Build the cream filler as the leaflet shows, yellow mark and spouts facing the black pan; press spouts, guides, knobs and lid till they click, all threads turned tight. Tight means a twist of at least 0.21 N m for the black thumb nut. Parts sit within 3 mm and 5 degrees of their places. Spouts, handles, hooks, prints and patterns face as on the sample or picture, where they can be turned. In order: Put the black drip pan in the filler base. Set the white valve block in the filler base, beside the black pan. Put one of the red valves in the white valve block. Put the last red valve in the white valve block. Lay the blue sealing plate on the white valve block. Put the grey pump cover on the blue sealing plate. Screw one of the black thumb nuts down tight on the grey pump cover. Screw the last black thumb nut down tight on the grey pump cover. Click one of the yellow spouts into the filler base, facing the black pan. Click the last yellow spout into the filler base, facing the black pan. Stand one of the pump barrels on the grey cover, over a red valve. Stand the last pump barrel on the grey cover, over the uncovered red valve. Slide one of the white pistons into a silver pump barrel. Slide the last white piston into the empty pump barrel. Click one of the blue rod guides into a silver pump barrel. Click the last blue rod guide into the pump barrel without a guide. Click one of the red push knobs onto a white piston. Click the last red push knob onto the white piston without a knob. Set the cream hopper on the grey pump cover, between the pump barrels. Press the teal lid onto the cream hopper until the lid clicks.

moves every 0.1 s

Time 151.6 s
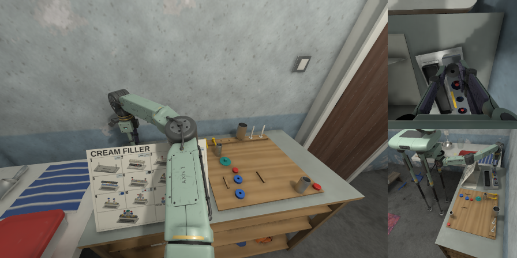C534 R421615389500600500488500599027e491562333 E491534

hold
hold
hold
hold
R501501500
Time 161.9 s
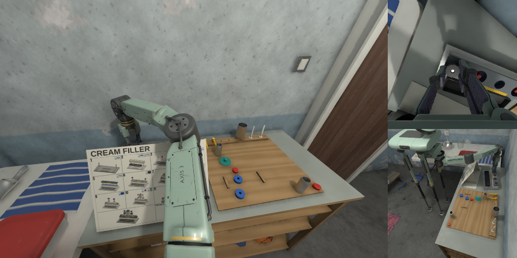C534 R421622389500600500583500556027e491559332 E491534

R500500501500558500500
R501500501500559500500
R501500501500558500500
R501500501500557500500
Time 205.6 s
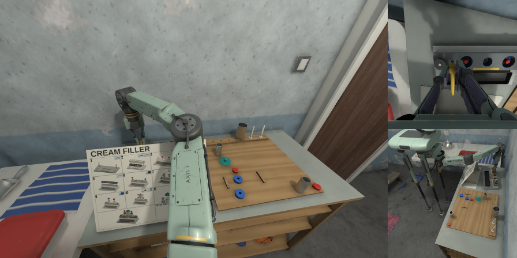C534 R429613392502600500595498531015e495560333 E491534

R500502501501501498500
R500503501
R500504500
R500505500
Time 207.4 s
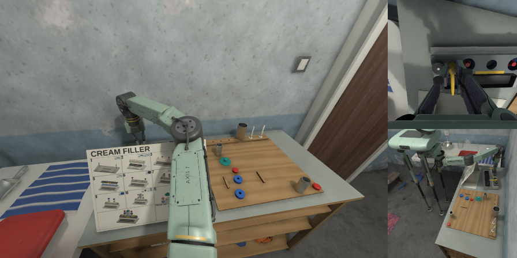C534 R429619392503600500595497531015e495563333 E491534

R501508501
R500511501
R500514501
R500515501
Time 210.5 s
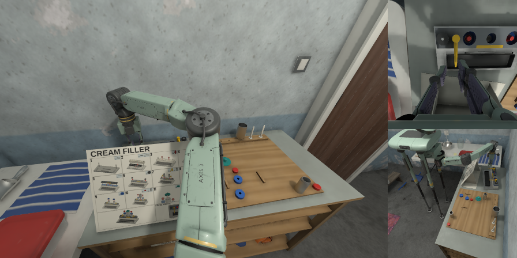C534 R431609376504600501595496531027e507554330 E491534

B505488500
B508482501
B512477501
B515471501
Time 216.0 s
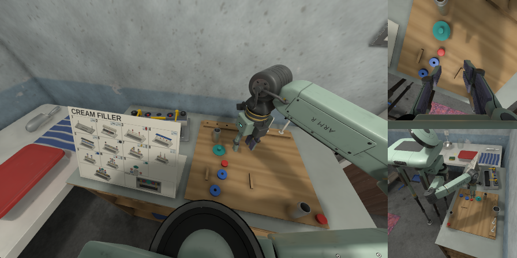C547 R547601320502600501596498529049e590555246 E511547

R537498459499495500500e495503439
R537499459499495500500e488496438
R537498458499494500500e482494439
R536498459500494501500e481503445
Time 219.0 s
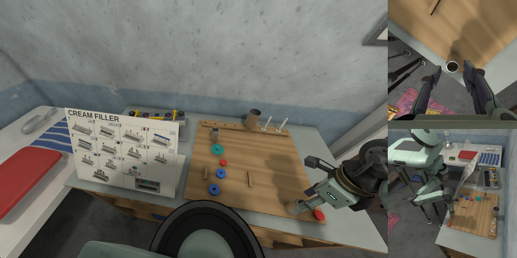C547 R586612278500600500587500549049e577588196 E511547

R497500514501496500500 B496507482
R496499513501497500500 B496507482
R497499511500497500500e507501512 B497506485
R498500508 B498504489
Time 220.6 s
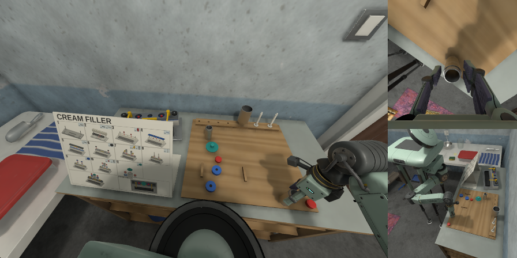C547 R584622285500600500583500555049e578583198 E511547

R500506500
hold
hold
R500500500500500500478
hold
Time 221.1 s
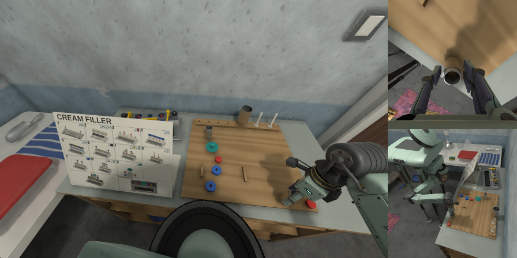C547 R584624285500600500583500555048e578582197 E511547

hold
hold
hold
hold
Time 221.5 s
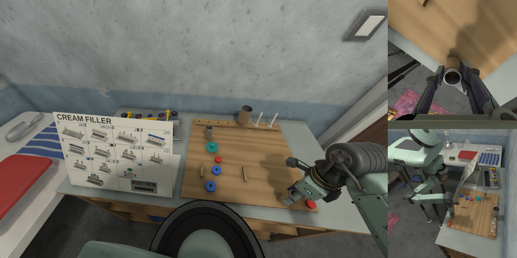C547 R584624285500600500583500555035e578582197 E511547

hold
hold
R500500500500500500490
hold
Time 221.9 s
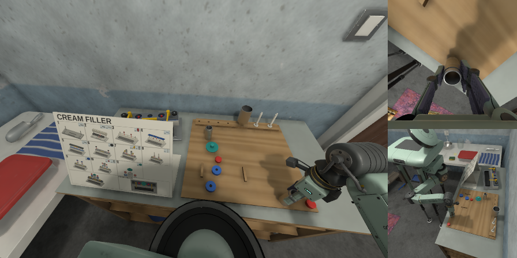C547 R584624285500600500583500555034e578582197 E511547

hold
hold
hold
R500491500e500485499
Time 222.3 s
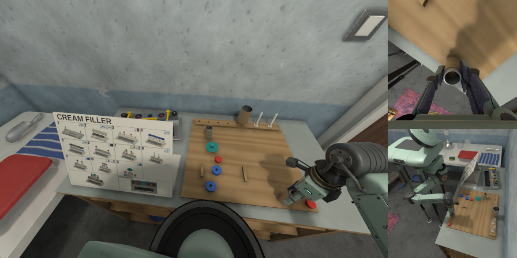C547 R584624285500600500583500555034e578582197 E511547

R498483502e499468499
R491477507e499456502
R484476512e501461508
R484483512500497500500e503477510
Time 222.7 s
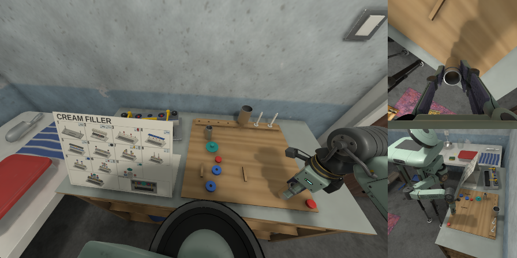C547 R580615288500600500583500555034e578566199 E511547

R487492511500495501500e505492509
R484496514500494501500e508496514
R475496520500493500500e512496522
R467495526500491500500e514492531
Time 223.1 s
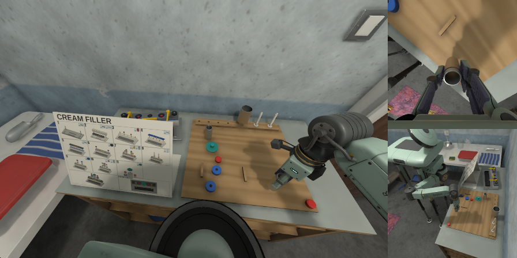C547 R570612296500600500577500564034e582563206 E511547

R462493531500491500500
R458493534501490500500
R458493534501490500500
R459493533500491501500
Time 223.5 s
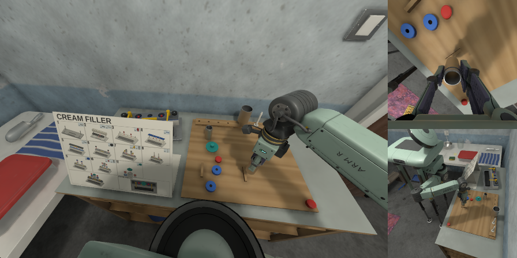C547 R552609311501600500566500575034e588557226 E511547

R458493534500490501500
R458494533500490501500
R459493533501491500500e500496558
R459493533501491500500e496498558
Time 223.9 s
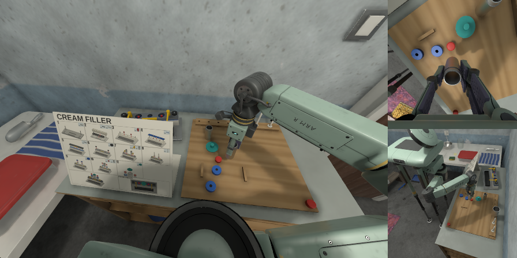C547 R536607324501600499556500583034e589553251 E511547

R458493533501490501500
R458493533500490501500
R459493533500490500500
R459493533501490500500
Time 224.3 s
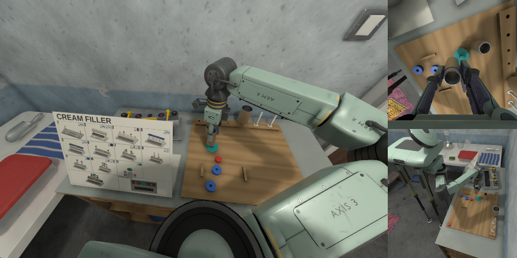C547 R516603340501600499541501591034e583549276 E511547

R458493534501490501500
R459493533501491501500
R459493534501491500500
R459493533501490500500
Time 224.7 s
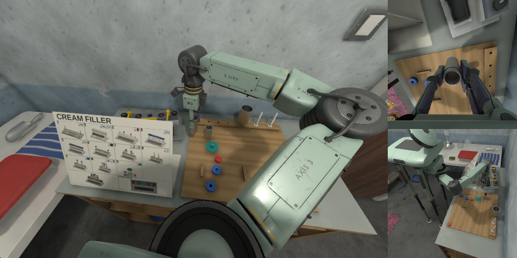C547 R500600353500600499530501595034e570547298 E511547

R459494533501490500500
R459493533501491500500
R460493533501491500500
R460493534501490501500
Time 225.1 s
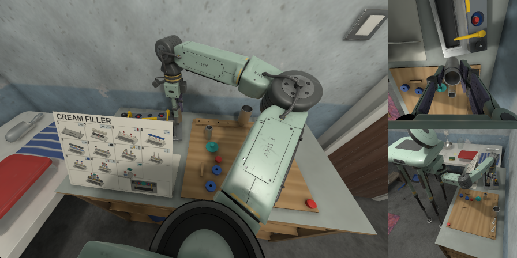C547 R479597370500600499513501599034e553546315 E511547

R461493533501490501500
R464494530501491500500
R470495525501493500500
R479496518501493500500
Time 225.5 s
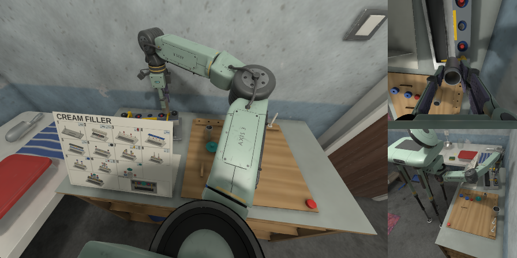C547 R465595381500600499502501600034e535547325 E511547

R488499511501493500500
R488502512501495500500
R483506515500497500500
R484516514
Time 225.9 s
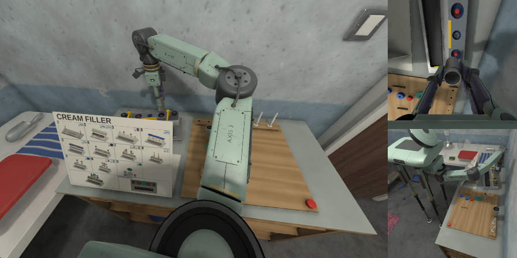C547 R457597387500600499494501600034e526549329 E511547

R489525510
R495521505
R498514501
R500506499
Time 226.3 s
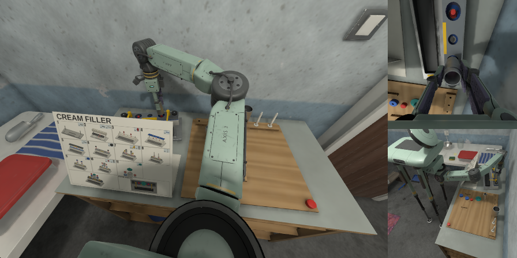C547 R455604389500600500494500600034e524553331 E511547

hold
hold
hold
R500503499504500501500
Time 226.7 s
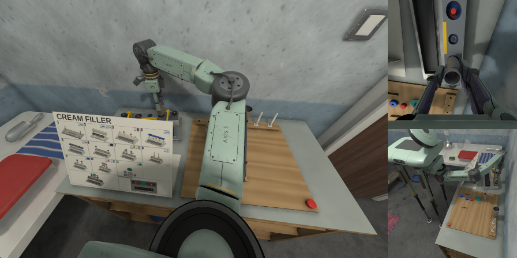C547 R455605389500600500494500600034e524554331 E511547

R500507499508500501500
R500507499506500501500
R500505499
R500503499500500500500
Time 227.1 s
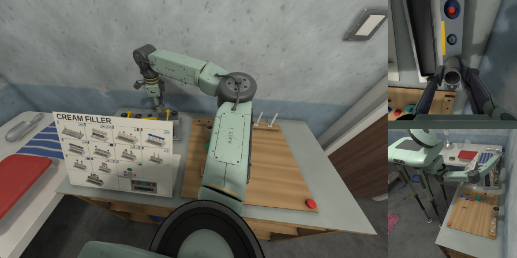C547 R455608388499600508494492600034e528554330 E511547

R500501498
R500501497
R501502497
R500503499497500500500
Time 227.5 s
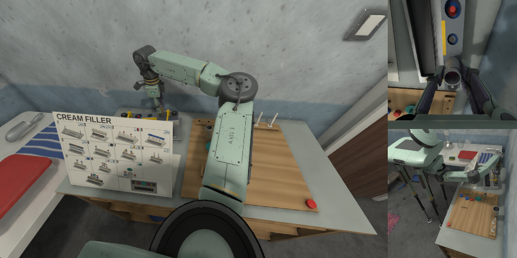C547 R456608388499600509494491599034e529554330 E511547

R500504502495500500500
R500504502495500500500
hold
hold
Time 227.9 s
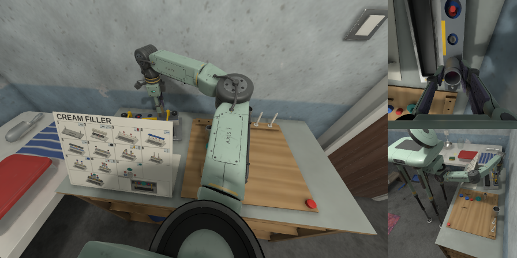C547 R456609389499600504494496600034e527555331 E511547

R500505500499500499500
R500508501
R500510501498500499500
R500511501
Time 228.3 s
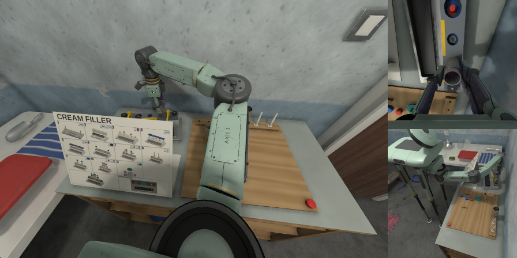C547 R455610389500600502494498600034e526556332 E511547

R500513501498500500500
R500513501498500500500
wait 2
R500507500
R500504500
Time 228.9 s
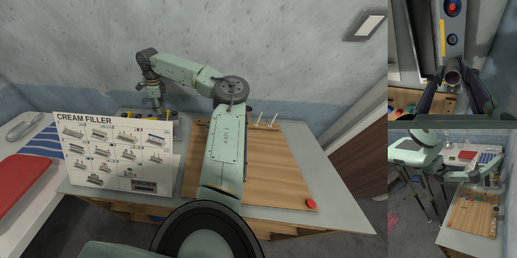C547 R455612390499600501494499600034e525557332 E511547

R500502500
R500500500499500499510
hold
hold
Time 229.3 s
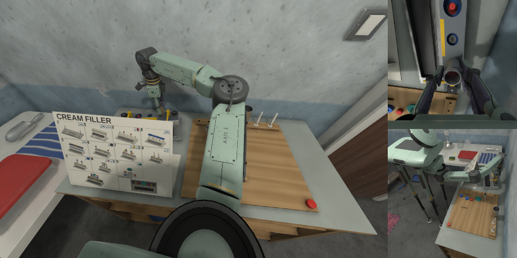C547 R455611389500600500495500600040e525556332 E511547

hold
hold
hold
R500492500
R500482500
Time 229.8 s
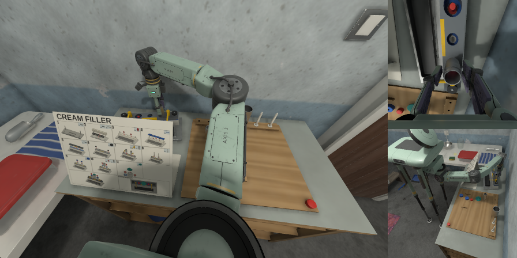C547 R455611389500600500494500600044e525556332 E511547

R501468499
R505460498500500500504
R516465494500501500500
R529479488500502500500
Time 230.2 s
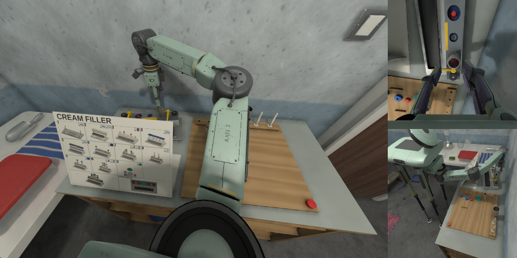C547 R458596388500600500495500600048e526549329 E511547

R541493483500503500500
R548502480500504500500
R550506480499504500500
R550506479499504500500
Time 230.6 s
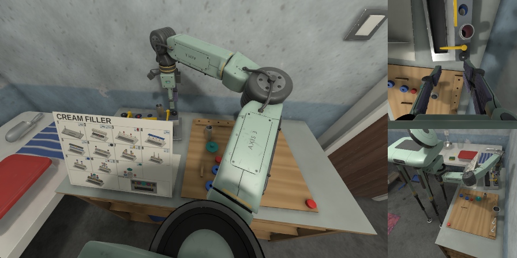C547 R475594381500600501499499600048e545547320 E511547

R549506479499504500500
R549506479499504500500
R549506480499504500500
R549506480499504500500
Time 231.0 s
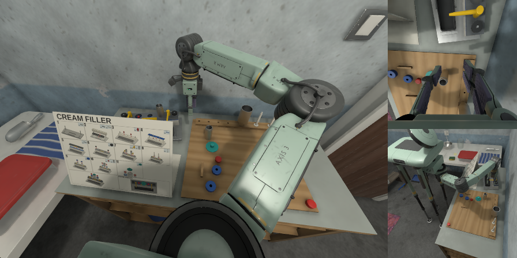C547 R497597372500600501505499600048e563548307 E511547

R546506481499504500500
R539507483499504500500
R530514487
R521520492
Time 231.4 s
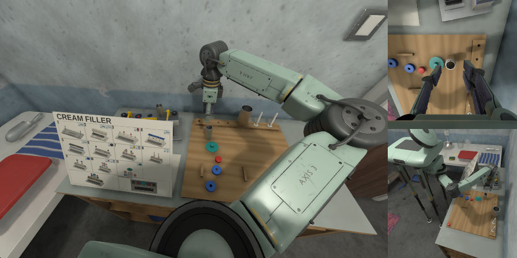C547 R515600364499600500511500599048e575551294 E511547

R511519496
R503513499
R499506500
hold
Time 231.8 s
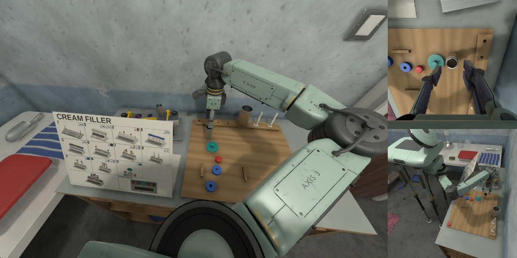C547 R519607362500600500511500599048e577554293 E511547

R500500500
hold
R500501500
R499507500
R499513499
R499520499
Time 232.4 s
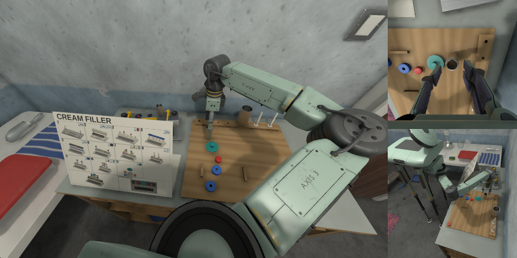C547 R519609362500600500511500599048e577555293 E511547

R499524500
R499526500
R499523500
R500517500
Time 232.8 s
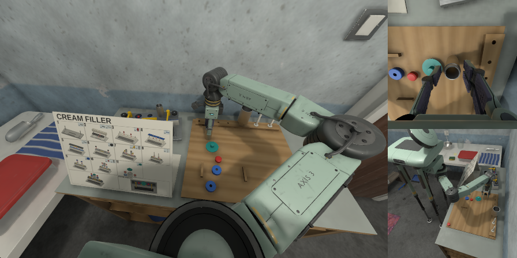C547 R519621362500600500511500599048e578560294 E511547

R500511500
R500506500
hold
hold
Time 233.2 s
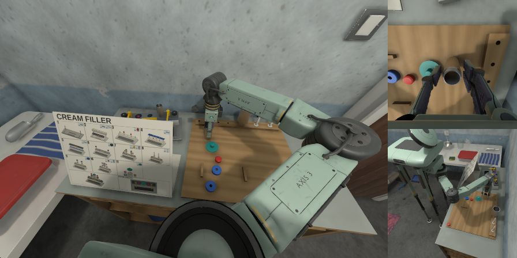C547 R519624362500600500511500599048e578562294 E511547

R500500500501500500478
hold
hold
hold
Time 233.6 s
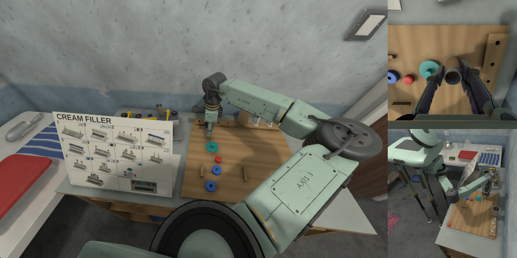C547 R518624362500600501511499599035e578562294 E511547

hold
hold
hold
hold
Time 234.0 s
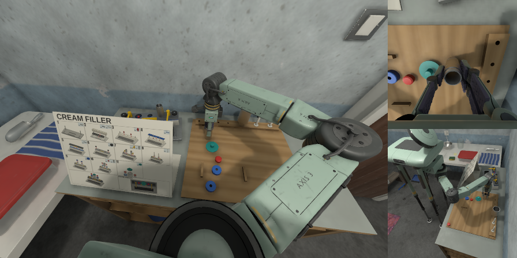C547 R518624362500600501511500599034e578562294 E511547

hold
hold
R500492500
R498483500
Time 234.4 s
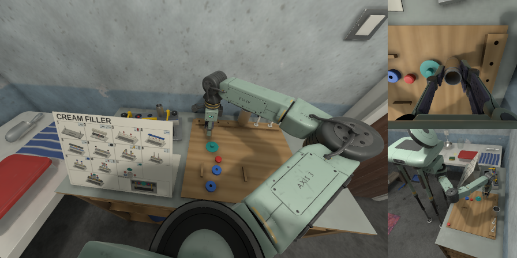C547 R518622362500600500511500599034e578561293 E511547

R491471502500500500490
R481463505
R469466508499499499500
R460474511500497499500
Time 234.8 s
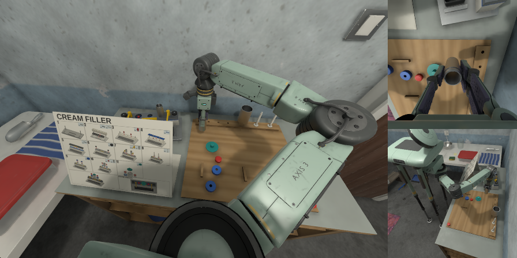C547 R508607365500600500510500599034e573554299 E511547

R454480513500497500500
R453483512500497501500
R452483512
R453484513501498500500
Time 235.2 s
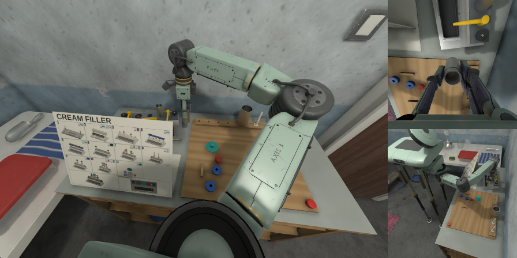C547 R488600370500600500506500600034e559549311 E511547

R451484513500497500500
R452484513500497500500
R452483513501497500500
R453484512501498500500
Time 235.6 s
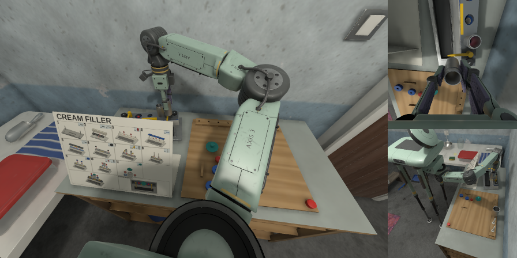C547 R466592376501600500502500600034e540546322 E511547

R453484512501498500500
R452484513501497501500
R453485513501496501500
R453487512501496500500
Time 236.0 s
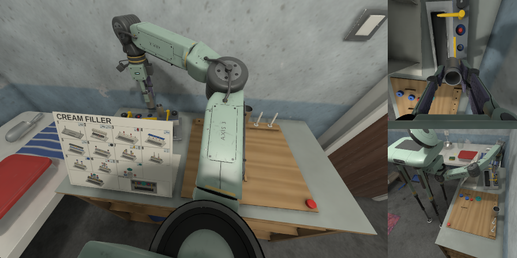C547 R448586381500600500498500600034e519544329 E511547

R452495512501497500500
R453506513501498500500
R462523511
R472535508
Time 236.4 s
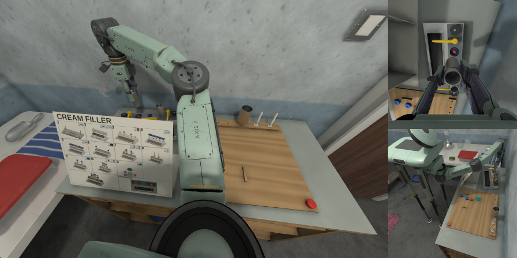C547 R427591386501600500494500600034e498547332 E511547

R485538505
R494534502
R499524500
R501514501
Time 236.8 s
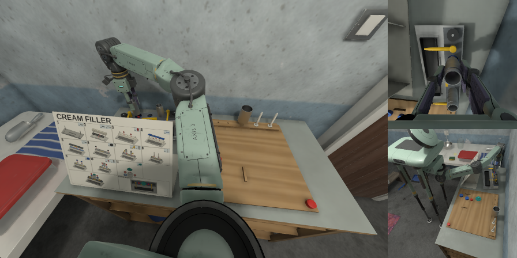C547 R424604387500600500494500600034e496554334 E511547

R501507500
R500502500
hold
hold
R501503499504499500500
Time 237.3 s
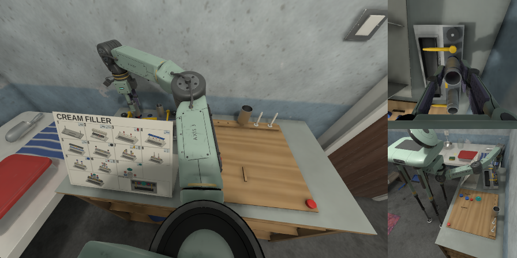C547 R424605387500600500495500600034e497555334 E511547

R501507498507499501500
R501507498505500501500
R501505499
R500503499
